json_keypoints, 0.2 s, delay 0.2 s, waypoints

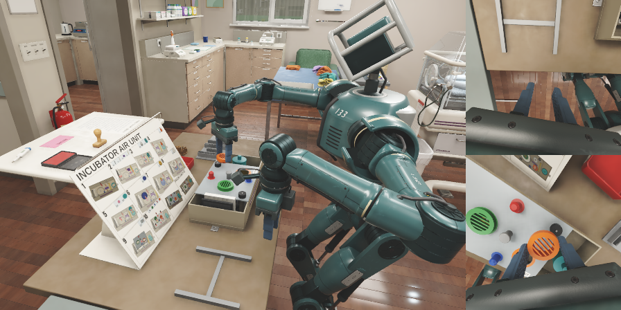R 491 -25 132, 1 0 -100, 61 -79 1, 53. L 328 390 154, -1 -1 -100, -34 -94 1, 33. Base. Camera 377 952 630, 7 -89 -45, -100 -9 2
{"right": {"points": [489.5, -24.8, 252.2, 468.7, 3.7, 131.8, 512.7, -54.0, 132.5]}, "left": {"points": [328.8, 390.9, 274.3, 318.7, 364.5, 154.6, 336.7, 414.8, 153.9]}, "base": [0.0, 0.0, 0.000]}

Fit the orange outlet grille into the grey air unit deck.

{"right": {"points": [415.2, -5.6, 228.8, 389.0, 12.7, 108.9, 441.5, -22.9, 108.8]}, "left": {"points": [328.9, 391.1, 274.1, 318.9, 364.8, 154.4, 336.8, 415.0, 153.7]}, "base": [0.4, -0.2, 0.000]}
